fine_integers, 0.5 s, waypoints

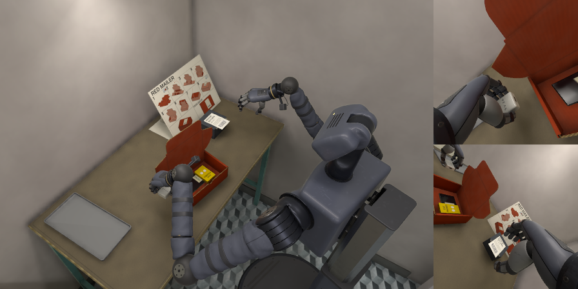R 580 -198 1072, 31 5 -95, 67 69 26, 63, tips 15 8 125, 21 86 125, 4 86 125, -12 86 122, -27 88 109. L 549 301 946, 2 3 -100, -97 -23 -2, 37, tips 16 -20 124, 21 -72 126, 4 -72 125, -13 -72 122, -28 -68 110. Base. Camera -137 668 2019, 50 -47 -73, -67 -75 2
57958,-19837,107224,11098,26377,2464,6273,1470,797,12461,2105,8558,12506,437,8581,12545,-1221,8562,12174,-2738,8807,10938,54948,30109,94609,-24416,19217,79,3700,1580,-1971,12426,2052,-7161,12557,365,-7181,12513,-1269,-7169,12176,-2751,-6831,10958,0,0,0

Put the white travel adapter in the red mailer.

57985,-19857,107203,11099,26382,2474,6222,1459,808,12463,2094,8492,12477,440,8586,12541,-1218,8580,12175,-2739,8769,10916,55873,16795,92859,-23266,20894,-179,2247,1596,-3753,12030,2104,-6112,12351,383,-6773,12406,-1237,-6964,12128,-2755,-6814,10957,-4,0,-2
